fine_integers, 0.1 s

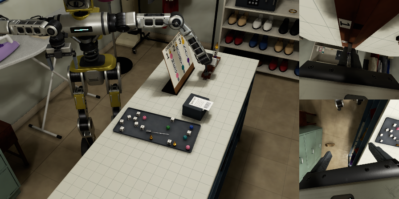R 357 -69 332, 0 0 -100, 0 100 0, 110. L -24 776 54, -68 43 -60, -53 -85 0, 11. Base. Camera 1580 311 1113, -77 2 -64, 6 100 -4
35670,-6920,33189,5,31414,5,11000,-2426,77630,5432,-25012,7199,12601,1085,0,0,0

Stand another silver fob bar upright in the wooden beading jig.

35666,-6920,33191,5,31414,4,11000,-2423,77633,5066,-25021,7198,12592,0,1,-2,-3
